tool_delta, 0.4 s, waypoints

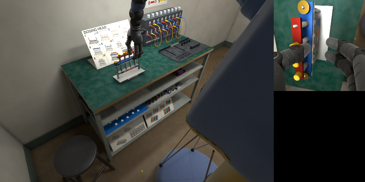R -28 488 875, -9 99 13, 61 16 -78, 28, tips 0 -28 176, 15 22 178, -15 23 178. Base. Camera 1474, 0 68 73, 100 1 0

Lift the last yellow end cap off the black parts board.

R499496492500500500506t500494503i500500500m500500500 B500500500
